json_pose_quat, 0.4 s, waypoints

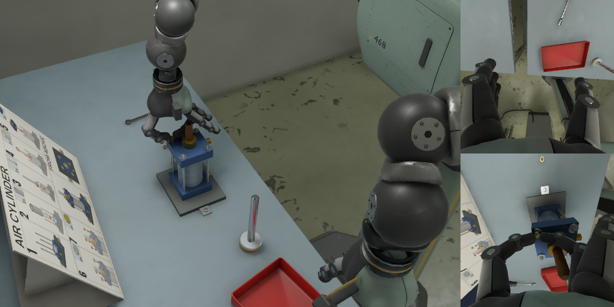R 550 -194 156, 0 0 -100, -100 7 0, 5, tips 0 -12 130, 23 99 133, 0 11 132, -23 99 132. L 536 401 341, 0 0 -100, 0 -100 0, 126, tips 0 76 145, 23 -74 147, 0 -74 147, -23 -74 147. Base. Camera 866 606 996, -35 -60 -72, -88 47 4
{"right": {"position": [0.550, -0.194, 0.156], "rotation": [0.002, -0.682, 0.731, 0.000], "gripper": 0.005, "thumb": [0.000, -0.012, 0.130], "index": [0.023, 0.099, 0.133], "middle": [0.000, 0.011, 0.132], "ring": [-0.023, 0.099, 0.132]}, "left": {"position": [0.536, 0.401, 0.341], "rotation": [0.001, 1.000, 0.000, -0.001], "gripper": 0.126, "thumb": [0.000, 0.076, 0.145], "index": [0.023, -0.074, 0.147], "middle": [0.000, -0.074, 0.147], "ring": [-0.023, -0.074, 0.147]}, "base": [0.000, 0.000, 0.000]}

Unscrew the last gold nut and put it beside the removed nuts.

{"right": {"position": [0.549, -0.194, 0.155], "rotation": [0.001, -0.785, 0.619, 0.000], "gripper": 0.000, "thumb": [0.000, -0.005, 0.125], "index": [0.023, 0.093, 0.137], "middle": [0.000, -0.002, 0.123], "ring": [-0.023, 0.092, 0.138]}, "left": {"position": [0.536, 0.401, 0.340]}}
